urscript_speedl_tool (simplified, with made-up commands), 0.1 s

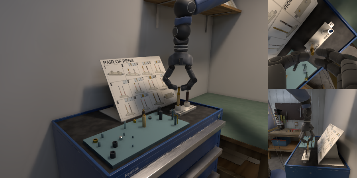R 211 195 781, 0 100 0, 98 0 -18, 13, tips 0 -18 159, 15 17 160, -15 16 160. Base. Camera 312, -1 23 97, 100 2 0

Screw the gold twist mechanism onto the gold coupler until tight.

speedl(in_tool([-0.001, 0.006, 0.002, 0.03, 0.00, -1.77]), a=5)
rq_move(234)
set_thumb([0.000, 0.000, 0.000])
set_index([0.000, 0.000, 0.000])
set_middle([0.000, 0.000, 0.000])
set_base([0.000, 0.000, 0.00])
